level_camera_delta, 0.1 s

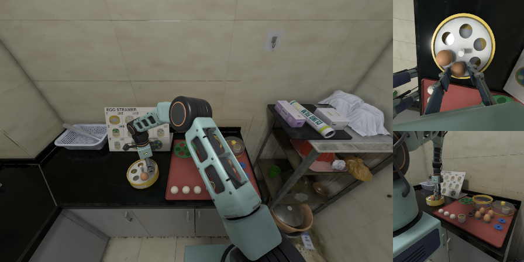R -260 682 471, 1 100 -9, -43 8 90, 47. Base. Camera 763, 0 66 75, 100 0 0

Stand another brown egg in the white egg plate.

R500494500 B500500500
